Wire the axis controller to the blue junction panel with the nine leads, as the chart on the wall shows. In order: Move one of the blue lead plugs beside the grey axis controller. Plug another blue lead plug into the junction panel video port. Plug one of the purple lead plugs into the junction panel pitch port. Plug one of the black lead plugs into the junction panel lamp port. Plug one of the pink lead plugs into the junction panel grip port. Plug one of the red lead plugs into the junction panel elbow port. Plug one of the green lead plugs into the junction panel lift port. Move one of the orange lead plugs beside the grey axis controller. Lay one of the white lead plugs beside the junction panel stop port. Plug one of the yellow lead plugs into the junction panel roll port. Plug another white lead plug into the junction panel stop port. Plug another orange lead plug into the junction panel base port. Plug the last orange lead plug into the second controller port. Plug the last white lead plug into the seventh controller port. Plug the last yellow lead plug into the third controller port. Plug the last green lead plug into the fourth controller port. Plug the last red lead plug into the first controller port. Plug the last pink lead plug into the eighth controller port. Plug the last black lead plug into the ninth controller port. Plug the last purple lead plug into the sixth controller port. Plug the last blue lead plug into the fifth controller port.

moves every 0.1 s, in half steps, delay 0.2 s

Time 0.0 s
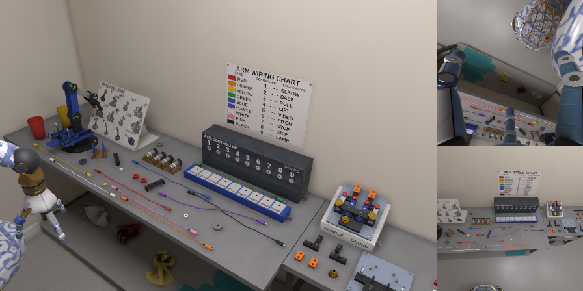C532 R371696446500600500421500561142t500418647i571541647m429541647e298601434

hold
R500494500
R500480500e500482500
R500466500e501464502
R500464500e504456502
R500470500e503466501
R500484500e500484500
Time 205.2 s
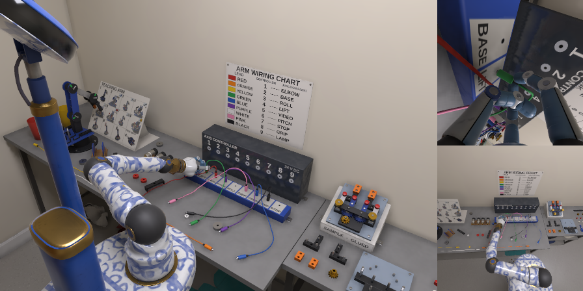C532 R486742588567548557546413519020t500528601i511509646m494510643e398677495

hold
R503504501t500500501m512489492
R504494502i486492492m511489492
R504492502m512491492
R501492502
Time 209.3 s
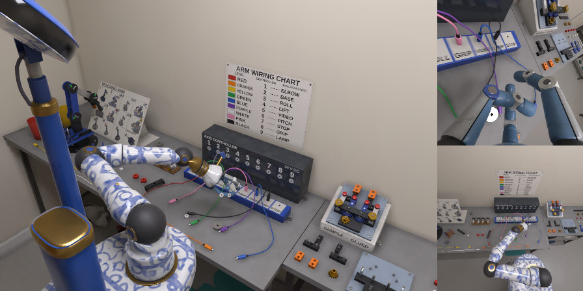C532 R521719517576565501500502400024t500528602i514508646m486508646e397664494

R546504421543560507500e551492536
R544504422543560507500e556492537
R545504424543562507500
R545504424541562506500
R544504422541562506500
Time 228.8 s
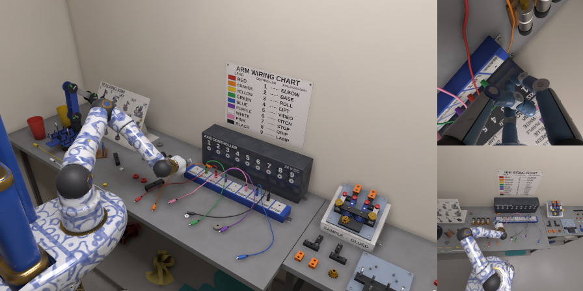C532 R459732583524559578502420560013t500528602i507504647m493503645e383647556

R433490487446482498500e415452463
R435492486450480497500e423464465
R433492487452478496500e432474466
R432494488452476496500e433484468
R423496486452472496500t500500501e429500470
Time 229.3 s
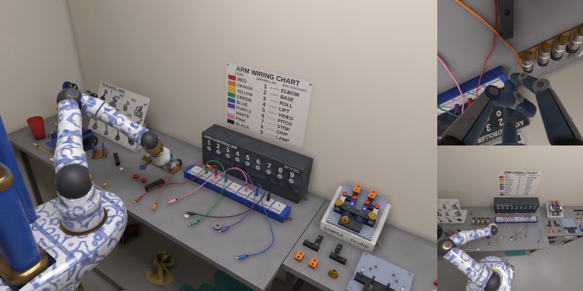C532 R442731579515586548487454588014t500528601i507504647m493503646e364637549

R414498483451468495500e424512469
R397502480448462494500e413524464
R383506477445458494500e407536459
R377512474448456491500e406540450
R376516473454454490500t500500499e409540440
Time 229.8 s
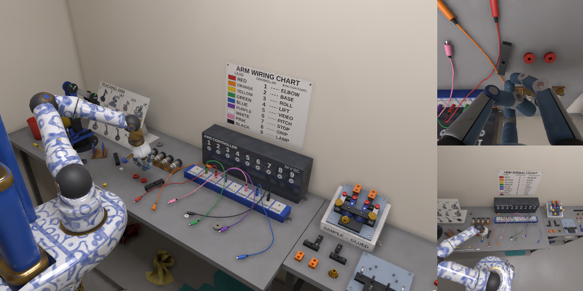C532 R414731572512599504453502588014t500528603i507504647m493503646e338639537

R378520473461454488500
R385524476469458487500
R406536479478468488500
R429548485486480493500
R460556491493490497500t500500501
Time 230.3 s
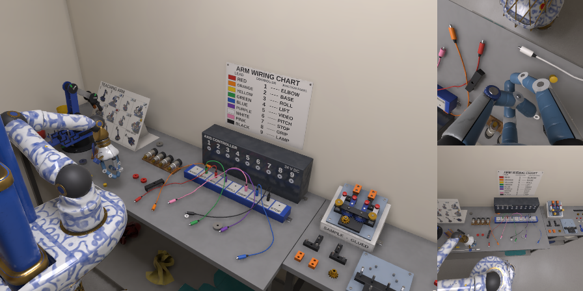C532 R383738564528594480427535559014t500528601i507504647m493503646e316650520

R485554496
R496534498
R500510500
hold
Rt500500499
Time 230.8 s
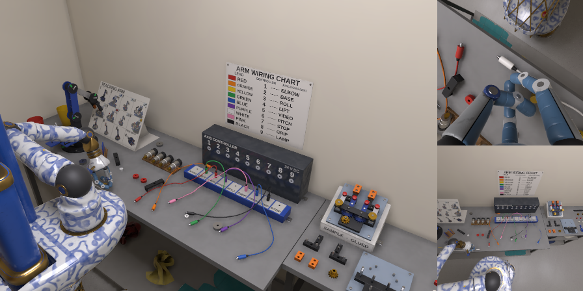C532 R377749563530593478425538554014t500528603i507504647m493503646e313656518

Rt500500498i506503500m493505501
hold
Rt500499500
Rt500500501
hold
Rt500500501
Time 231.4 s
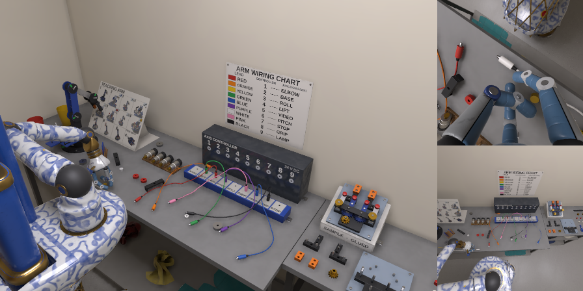C532 R377749563530593478425537554023t500528601i513507647m487507646e313656518

hold
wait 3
R502514484500496500500
R503530472500494500500
R502534477
R503530491
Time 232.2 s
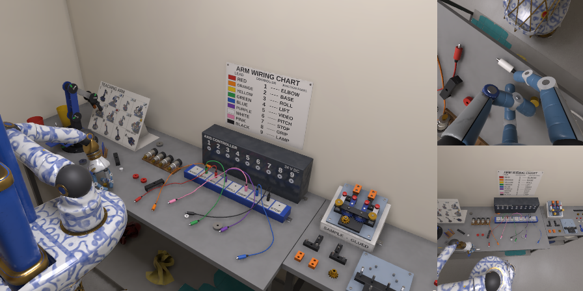C532 R378752560531593479423537553023t500528602i513507647m486508647e312657517

R503518498
hold
Ri503504502m499503502
Ri504506502m499504502
Ri505507503m498506503
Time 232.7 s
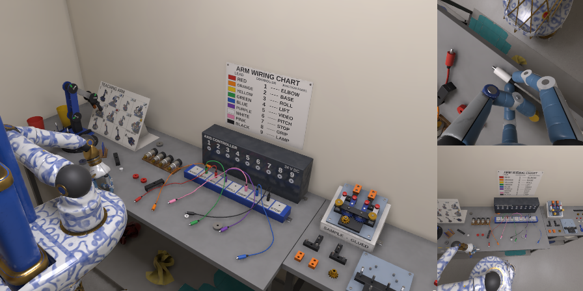C532 R378756559531593479423537552021t500528602i512506646m487506646e312659518

Ri506509504m497507504
R499506498t500500499i507510504m496507504
R499508498i507510504m495508504
hold
hold
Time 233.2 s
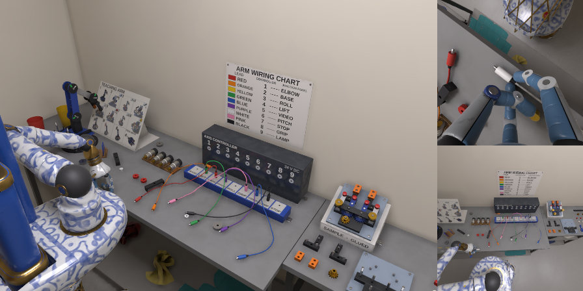C532 R378755559531593479423537553022t500528601i513508646m488507647e312659518

Rt500500501i494496500m505496500
Ri491494500m508494500
Ri491495500m509494500
Ri490497499m510497498
Ri490501499m510502498
Ri491505497m510506496
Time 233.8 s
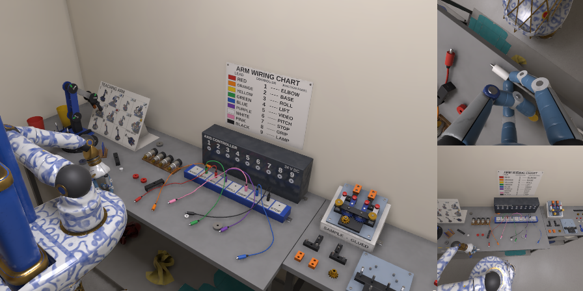C532 R378755559531593479423537552014t500528602i509501648m491500648e312659518

R503508498t500500499i492509496m508512496
Ri497515498m505517497
Ri498517498m504517497
Rt500500501i497516497m506515497
Ri496513499m506511499
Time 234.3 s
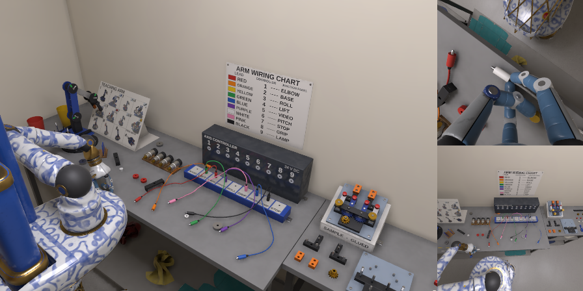C532 R378755558531593479424537552017t500528601i509505646m491506646e312659518

Ri496507502m507506502
Ri491499501m510497500
R497506502i491494500m509493500
R499492498t500500499i492492500m507491500
R502474496t500500498i492491499m506490498
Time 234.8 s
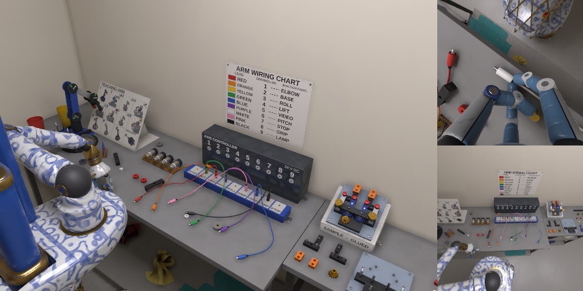C532 R378755559531593479423537552017t500528603i509507647m492507647e312658518

R502462499i491491497m507491496
R500462500i498498497m501499497
R500478500t500500501i501504499m499505499
R500494500i502505499m499506499
Rt500500502i502504500m499505500e496510498
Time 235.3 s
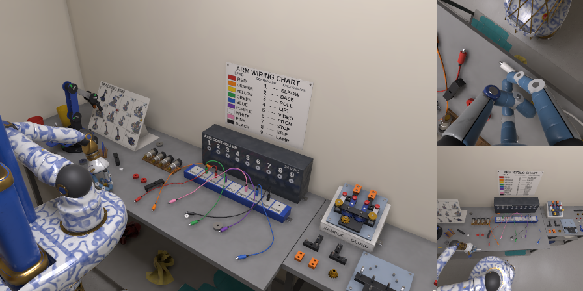C532 R378748558531593479423537552012t500528601i506501647m493500646e312654515

Rt500500501
hold
Ri505503500m495503500
Rt500500499i505503500
Rt500500498
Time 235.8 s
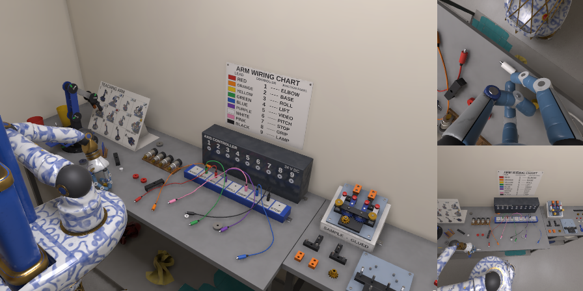C532 R378747559531593479423537552017t500528603i509505647m491505646e312655515

hold
hold
Rt500500501
hold
Rt500500502
Rt500500501
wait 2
R501520497500504500500
R502538496500508500500
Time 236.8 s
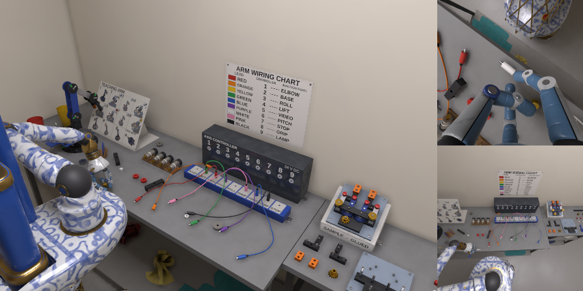C532 R378748559531593479423537552023t500528602i513507647m487508646e312655515

R505540497500508500500
R504532495
R501516497
R502506499i501502501
Ri503504502m499504502
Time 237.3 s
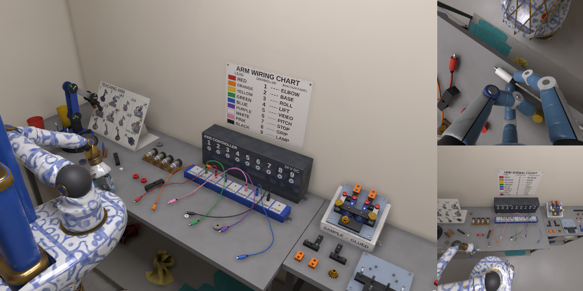C532 R378756558530593477426537556021t500528602i512506646m487506646e312659518

Ri504506503m498505503
Ri495501502m508500501
Rt500500499i489498500m511498500
Ri488499500m512499500
Ri488500499m512499499
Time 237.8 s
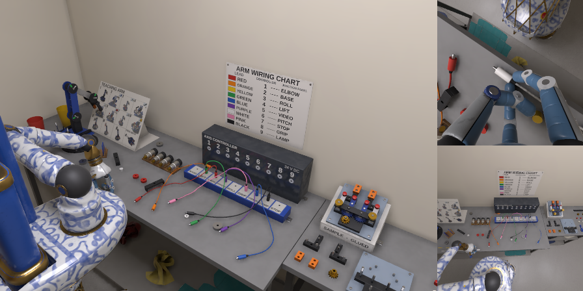C532 R378755558530593478426537556018t500528602i511505647m490505647e312659518

Ri485501497m513499497
Ri484501495m513500495
hold
hold
hold
hold
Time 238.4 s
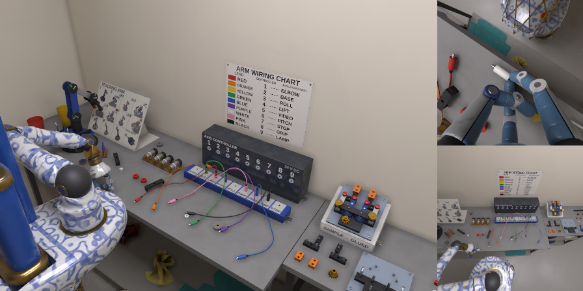C532 R378755558529593478426537556015t500528601i508503649m492503649e312659518

R503492498
R503474498
R502462499t500500499i503502498m499501498
R502462499i511502500m493503499
R502478499i512501500m490503500
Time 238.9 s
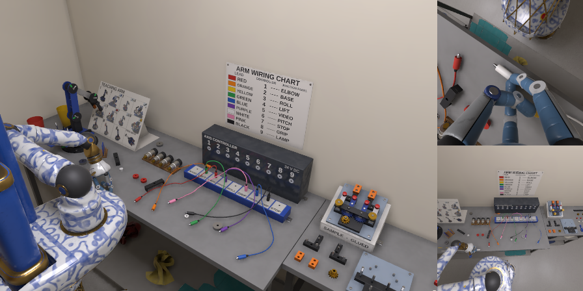C532 R379751558529593478426537556013t500528601i505505649m494505649e312657517

Rt500500501i504499499m497500499
Ri496498499m503498499
Rt500500502i493498499m506497499
Rt500500501i500502499m498502499
Rm496503500
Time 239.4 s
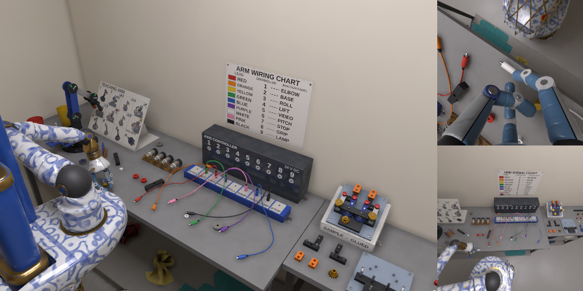C532 R379747558530593478426537556018t500528602i511505648m490505647e312654516

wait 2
Rt500500499i501501500
Rt500500498
Rt500500499
hold
Rt500500501
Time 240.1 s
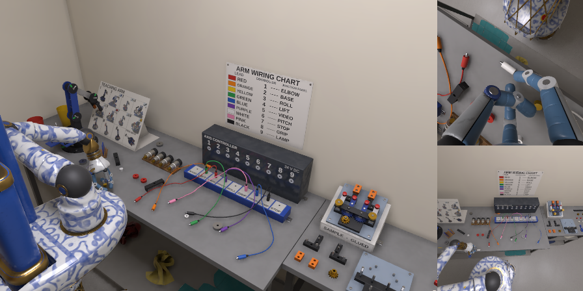C532 R379747558530593477426537556024t500528602i513508647m487508647e312654516

Rt500500501
Rt500500501
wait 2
R501520497
R501540494
R504542495
R505532497
R502518499
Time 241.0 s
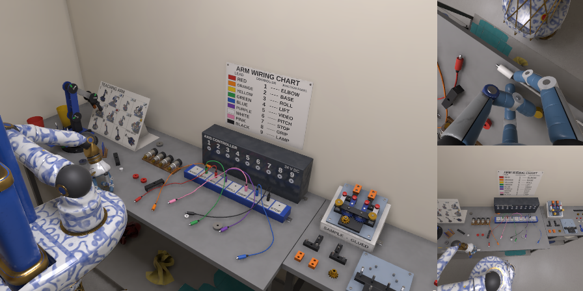C532 R379754557530593477426538556024t500528602i513508647m487508647e312658518

hold
Ri501504502m498504502
Ri502507503m498506503
Ri491501501m507501501
Rt500500499i488500500m512500500
Ri487501500m513501500
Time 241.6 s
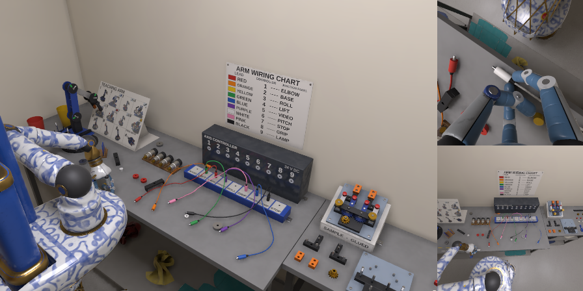C532 R379756557530593478426537556021t500528602i513506646m487506646e313659518

Ri486501498m514502499
Ri483500495m517501495
Ri481500491m520500491
Rt500500501i482502491m519502490
Ri485505493m517505492
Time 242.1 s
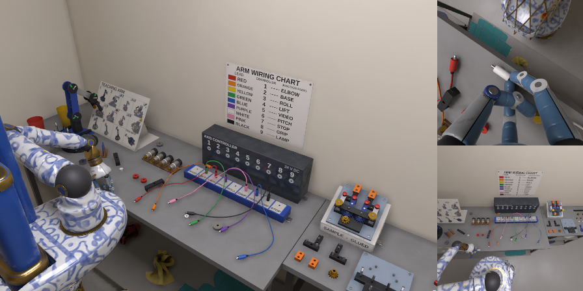C532 R379755557530593478426537556015t500528601i508503649m492503649e312658518

Ri486507493m516507492
Ri486508493m517507492
Ri484507492m518507491
Rt500500499i481505490m520504489
hold
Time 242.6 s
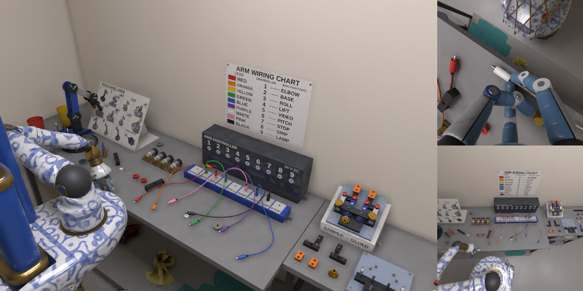C532 R379755557530593478426537556016t500528602i509505647m492505647e313659518

R500504500
R500488500
R500470500
R499460498
R499462498
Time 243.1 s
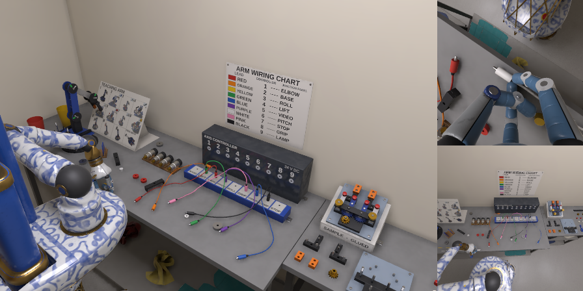C532 R379755557530593478426537556019t500528601i508509646m494509645e313658518

R500478500
hold
hold
hold
R518508505500498500500e504512514
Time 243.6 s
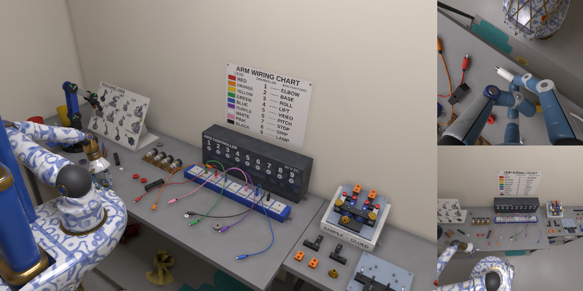C532 R379747556530593478426537556020t500528601i507511646m495511646e313653516

R533516509500496500500
R524524508
R509526503500498500500
R503516501
hold
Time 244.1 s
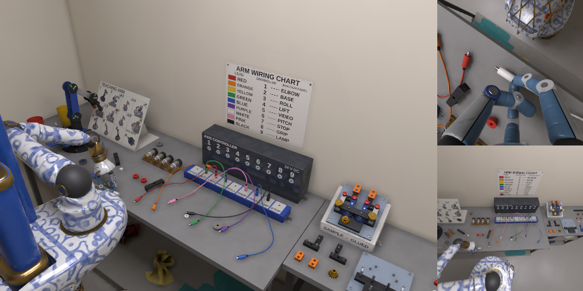C532 R384752558530593478425537554020t500528601i507511646m495511646e314657520

hold
R500500500
Rt500500501i504502500m494503500
Rt500500499i507504500m491505499
Ri510505500m491505499
Ri506501500m493501500
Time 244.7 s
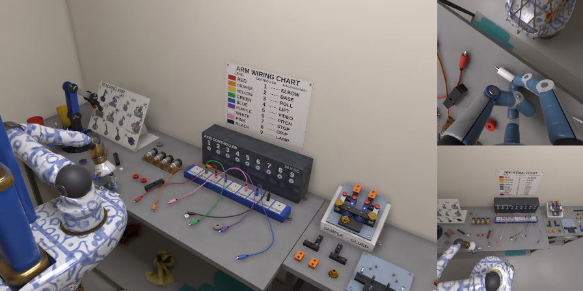C532 R384753558530593478425537554022t500528602i508512646m493513645e314657521

Ri501496501m498496502
Rt500500501i498494501m501494502
Rt500500502m502494501
Ri499497500
hold
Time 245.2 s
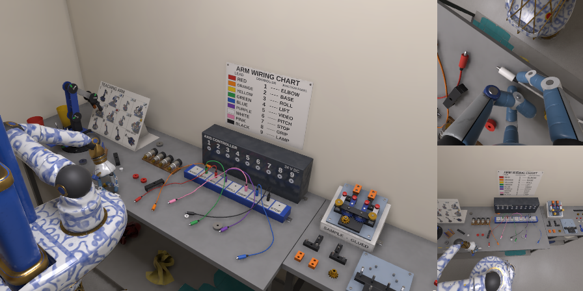C532 R384753558530593478425537554027t500528601i514510647m486511647e314657521

hold
R492484513i500499500m500499500
R482470524
R487478516
hold
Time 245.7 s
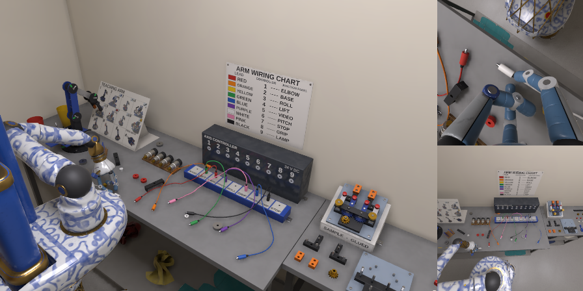C532 R383750560530593478425537554024t500528602i513508647m487508646e314657520

hold
hold
R505516489500492500500
R510532479500486500500
R508534483
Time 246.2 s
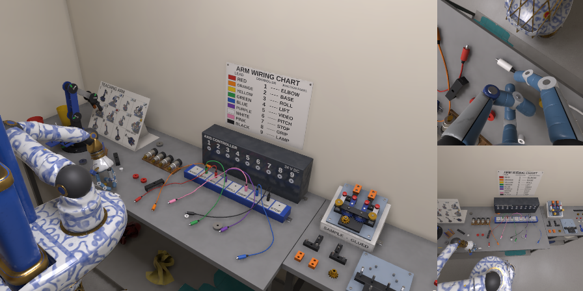C532 R382750560531593479423537552024t500528602i513508647m487508646e314656520

R504528492
R502518496
hold
R502506499500498500500i502504502m498504502
Ri504506504m498506504
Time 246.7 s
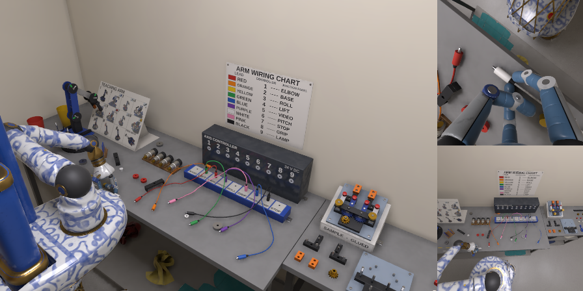C532 R383756558531593480421537549021t500528602i512506645m487505645e314658520

Ri505508505m497509505
Ri493500500m509500500
Rt500500499i481491488m519491488
Rt500500498
Rt500500499i485495491m514495491
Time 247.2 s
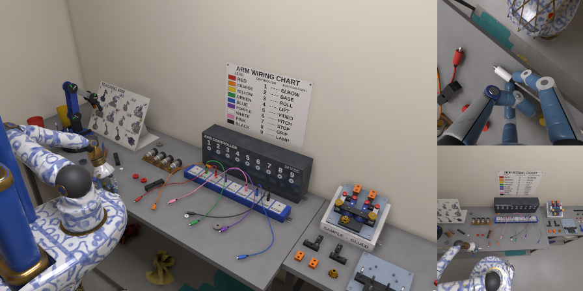C532 R383756558532593481421537549016t500528602i509504645m492503646e314658520

Ri486499493m513500493
Rt500500501
hold
hold
hold
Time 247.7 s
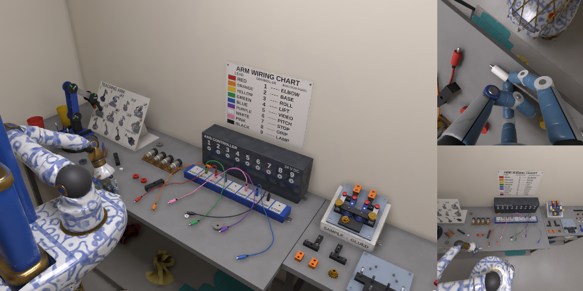C532 R383756558532593480421537549015t500528602i509501644m492500644e314659520

hold
R500482500
R500464500
R500458500
R502464499
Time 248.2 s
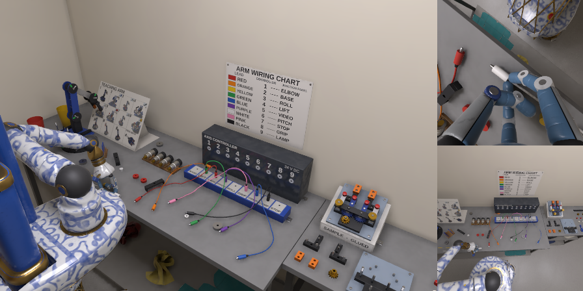C532 R383752558532593481421537549014t500528602i509501644m492501644e314656519

R502478499
hold
hold
hold
hold
R500484500
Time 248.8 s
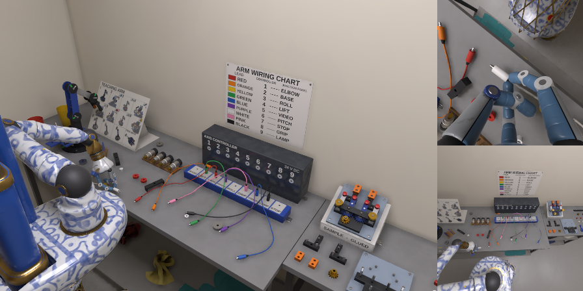C532 R383747558532593480421537549015t500528602i509501644m492501644e314653517

R502462499
R505426497e501466480
R507396496498502501500e504452473
R507382493495502503500
R510376493492500503500
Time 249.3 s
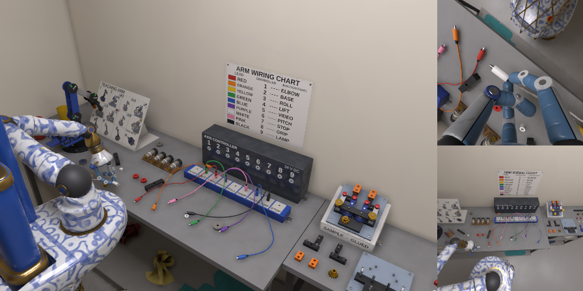C532 R384732558531593480421537549015t500528602i509501644m492501644e314645513

R508376494491500504500
R509376496488500508500
R509376496488498508500
R509380496488496508500
R509394496487494509500
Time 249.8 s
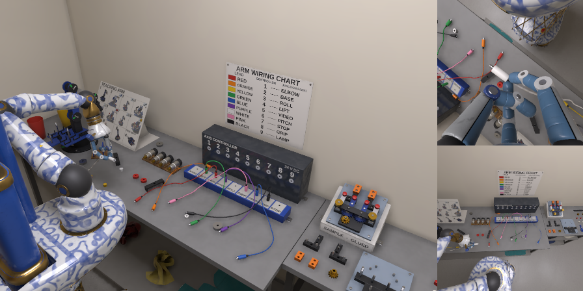C532 R386701556526593475418535546015t500528602i509501644m492501644e320631509

R511412498487494509500
R509430499490494509500
R506440498490492509500
R507444500490492509500
R507446500491492511500
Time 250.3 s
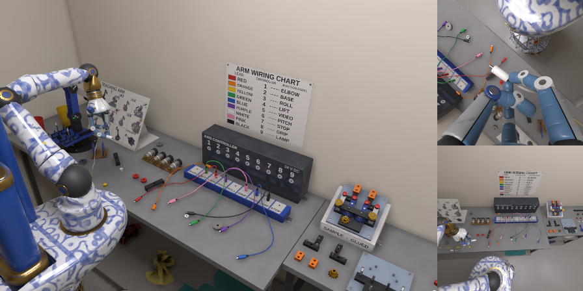C532 R388676555520592468413532538015t500528602i508501644m492501644e329619508

R507450500491492511500
R506454501492492510500
R502464503496492508500
R499472503499492506500
R498474504501490504500
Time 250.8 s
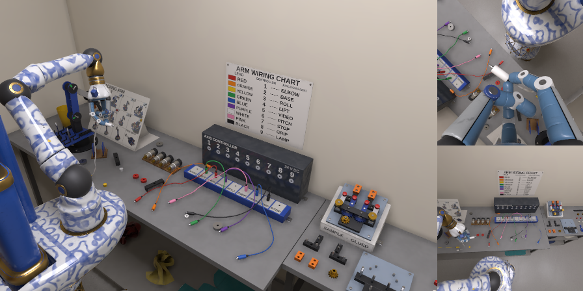C532 R389661555514592462408526528015t500528602i508501644m492501644e338613510

R498476504504490502500
R499476506506488501500
R498476504503488501500
R499482503503490501500e510488486
R501490504506490501500
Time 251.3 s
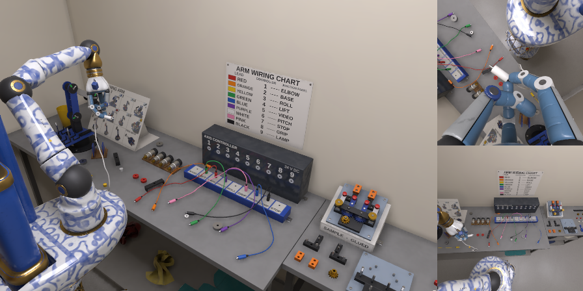C532 R389654557516593466404523518015t500528602i508501644m492501644e341610508

hold
R500498500500498500500
hold
hold
R500500500
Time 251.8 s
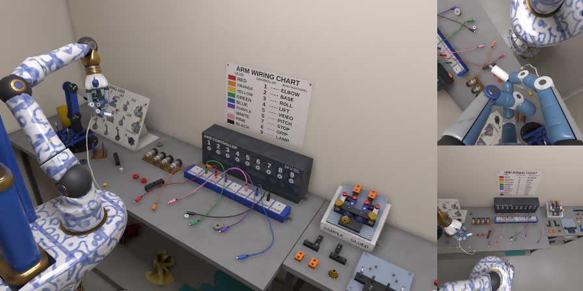C532 R389653557517594469403522514015t500528602i508501644m492501644e342608505

hold
hold
hold
hold
hold
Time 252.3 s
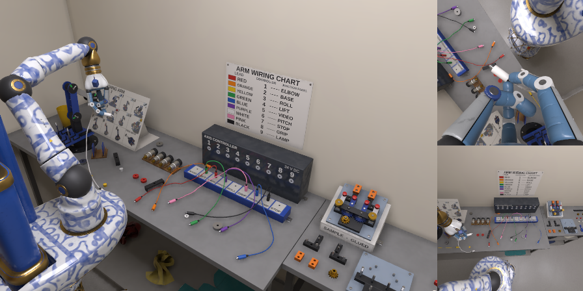C532 R389653557517594469403522514015t500528602i508501644m492501644e342608506

hold
R501486502503494501500
R501470502506490501500
R503450501504490499500
R504436502503488501500
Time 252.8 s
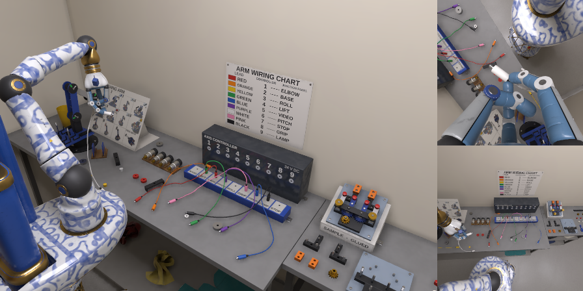C532 R389649558518594472403521511015t500528602i508501644m492501644e343607504

R510434501503488501500
R517440493504490499500e513494501
R524460486504490499500e500500500
R532482483503488501500e495500496
R543494478503488501500e492502496
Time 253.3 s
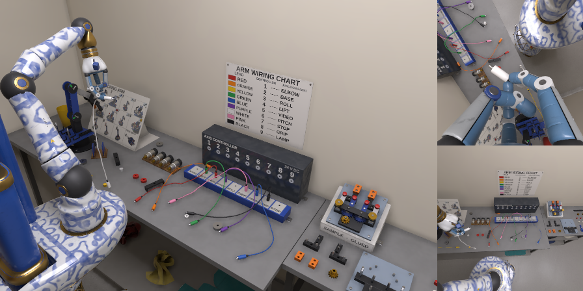C532 R392634557521595477402522502015t500528602i508501644m492501644e347604503

R551498473503488498500e491504494
R559498465503488498500e492504496
R567498460503488498500e496502501
R576500456503488498500e499502506
R586500452503490498500e507500510
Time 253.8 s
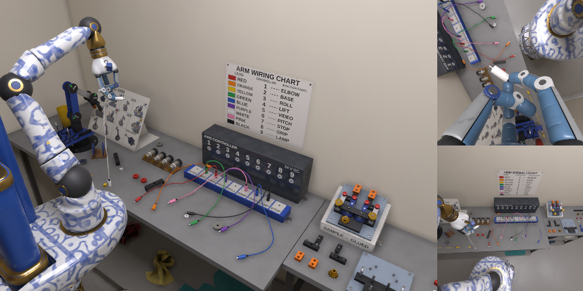C532 R408633549523596484403522490015t500528602i508501644m491501644e345605502

R594498446503490498500e514496514
R601498439503490498500e526492517
R606498436502492496500e536490517
R610498434504494495500e546488518
R612500434504496495500e554492531
